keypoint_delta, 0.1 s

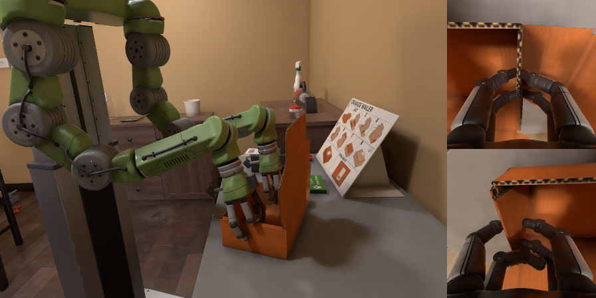R 48 401 622, 29 92 -25, 46 9 88, 14, tips 19 -21 145, 18 9 143, -18 4 137, -18 22 97. L 148 420 835, 20 97 -10, 44 0 90, 0, tips 19 2 143, 18 -12 148, -18 -6 138, -18 8 139. Base. Camera 1255, -2 29 96, 100 7 0

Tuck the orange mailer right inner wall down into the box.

R492498484520505538506498515t500507498i500484491m500486490r500500500 L500506501498502502498502502t500493497i500514495m500514493r500487494 B500500500
